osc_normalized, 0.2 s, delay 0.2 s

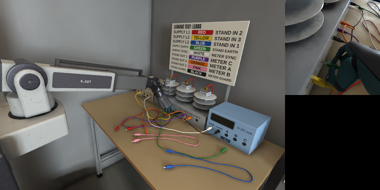R 788 -141 34, 45 18 -88, -19 -94 -29, 0, tips 18 36 104, 20 59 104, 7 32 69, -8 28 64, -17 31 56. Base. Camera -77 -676 557, 69 62 -38, 67 -74 1

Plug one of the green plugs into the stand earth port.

[0.024, -0.008, 0.002, -0.001, -0.019, -0.001, 1.00, 0.003, 0.007, -0.007, 0.000, -0.017, -0.012, 0.000, 0.000, 0.000, 0.000, 0.000, 0.000, 0.000, 0.000, 0.000, 0.000, 0.000, 0.000]
